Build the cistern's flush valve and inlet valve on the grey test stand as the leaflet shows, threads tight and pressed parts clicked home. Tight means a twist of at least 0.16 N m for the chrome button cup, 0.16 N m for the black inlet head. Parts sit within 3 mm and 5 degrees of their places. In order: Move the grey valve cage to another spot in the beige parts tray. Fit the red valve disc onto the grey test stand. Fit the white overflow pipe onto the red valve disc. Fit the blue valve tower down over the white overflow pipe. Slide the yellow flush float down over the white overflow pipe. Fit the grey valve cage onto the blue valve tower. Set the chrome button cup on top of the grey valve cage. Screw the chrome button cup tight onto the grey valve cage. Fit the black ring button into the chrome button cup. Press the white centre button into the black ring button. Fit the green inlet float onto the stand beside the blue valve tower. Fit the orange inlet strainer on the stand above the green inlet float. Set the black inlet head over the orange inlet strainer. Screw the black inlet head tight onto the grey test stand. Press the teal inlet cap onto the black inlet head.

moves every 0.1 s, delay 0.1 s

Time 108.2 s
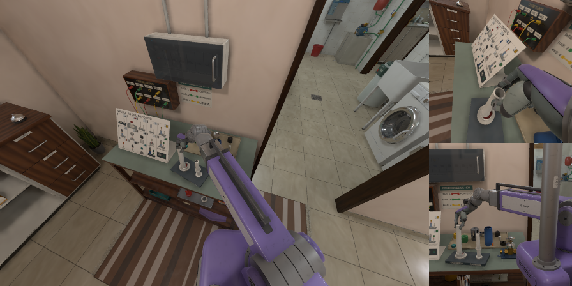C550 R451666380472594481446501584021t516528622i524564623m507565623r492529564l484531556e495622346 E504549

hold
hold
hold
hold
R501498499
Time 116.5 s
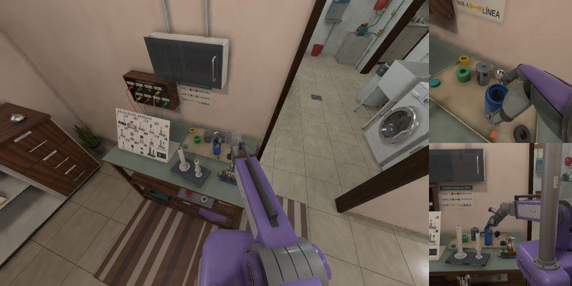C550 R505690415455589507516500599067t515507622i523588623m507589623r491531579l482532570e530644358 E504549

Rt500502500i500497500m500495500
Ri500498500m500495500
Rt500502500i500496500m500495500
Rt500503500m500495500
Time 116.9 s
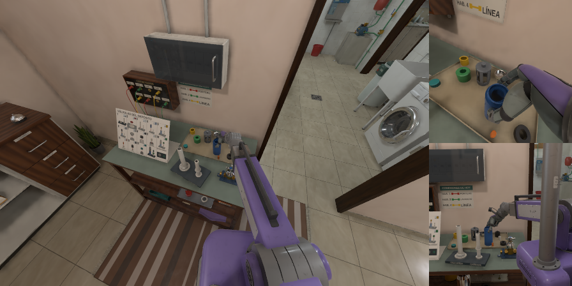C550 R505690415455589507516500599059t515510622i523584623m507583623r491531579l482532570e530644358 E504549

Rt500504500m500495500
Rt500499500i500497500m500494500
Ri500496500m500500499
hold
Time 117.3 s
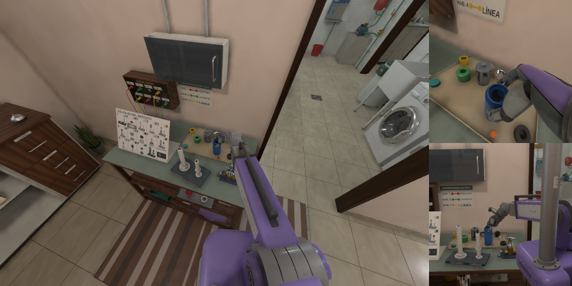C550 R505690415455589507516500599055t515509622i523579623m507579623r491531579l482532570e530643358 E504549

Ri501500500m500501500
Rt500508499i500499500m500495500r500500498l500500499
Rt500514498i499495499m499492499r500499496l501499497
Rt501518497i499492499m499490498l502499496
Rt500515498r500499496l502499496
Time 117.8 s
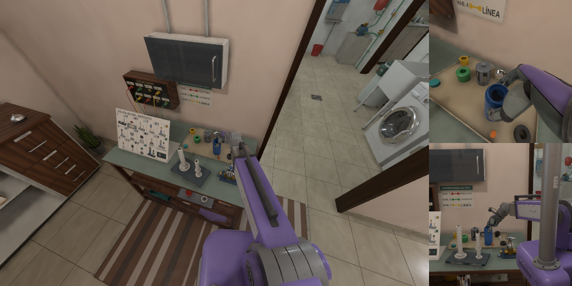C550 R505690415455589507516500599052t516512622i523579623m506579623r491531577l482532568e530644358 E504549

Rm500490498r500499496l502499496
Rr500499496l501499496
Rr500499496l501499496
Rt500515497r500499496l501500496
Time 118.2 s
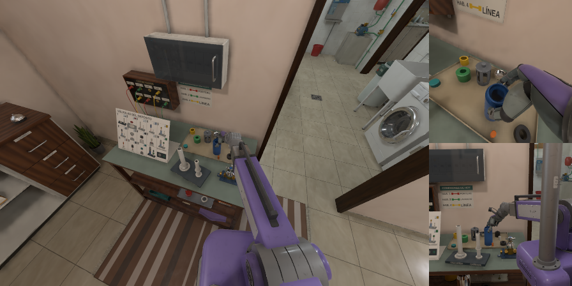C550 R505690415455589507516500599051t516512623i524578623m506578623r492530573l484530563e530643358 E504549

Rr500499496
R501495499r500499496l500500498
R500486499r500499496l500500498
R494475497501499500500
